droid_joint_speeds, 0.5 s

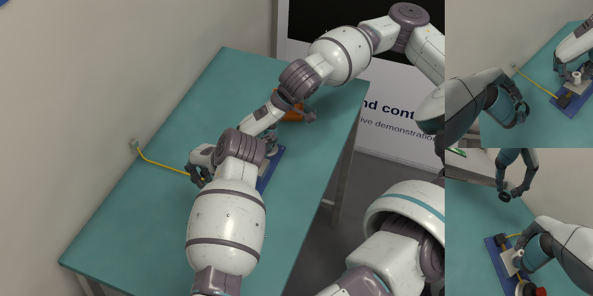R joints 128 24 -83 118 74 -66 37, 595 177 91, 1 0 -100, 50 87 1, 15, tips 22 40 153, 30 75 154, 5 76 154. L joints 3 92 56 138 77 -82 56, 552 366 157, 0 0 -100, -100 -10 0, 31, tips 21 -34 153, 30 -84 154, 5 -86 154. Torso joints 280. Camera -91 822 1133, 54 -42 -73, -65 -75 -5

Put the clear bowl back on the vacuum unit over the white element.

[-0.01, 0.00, -0.01, 0.00, -0.02, 0.01, 0.00, 0.88, 0.000, -0.014, 0.002, 0.001, 0.009, 0.002, -0.002, 0.007, 0.003, 0.00, 0.00, 0.00, 0.00, 0.00, 0.00, 0.00, 0.86, 0.000, 0.000, 0.000, 0.000, 0.000, 0.000, 0.000, 0.000, 0.000, 0.000]
